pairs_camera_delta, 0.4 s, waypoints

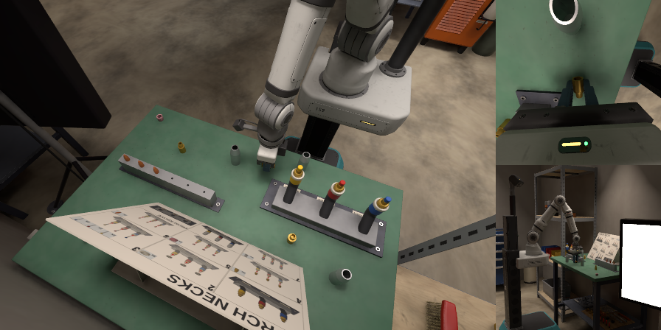R 59 -3 697, 0 53 85, 25 -82 52, 20. Base. Camera 609, 1 -54 -84

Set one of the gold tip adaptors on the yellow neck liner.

position x=+12 y=-19 z=-76 rotation rx=-6.4 ry=+21.4 rz=-14.1 grip=-20
